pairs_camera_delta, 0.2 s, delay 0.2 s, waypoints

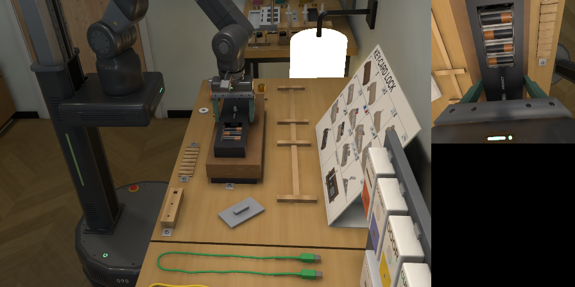R 54 -76 1225, 8 82 57, -99 0 15, 88. Camera 721, -8 -82 -56

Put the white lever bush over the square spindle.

position x=-2 y=-11 z=-8 rotation rx=-0.4 ry=+0.5 rz=+0.2
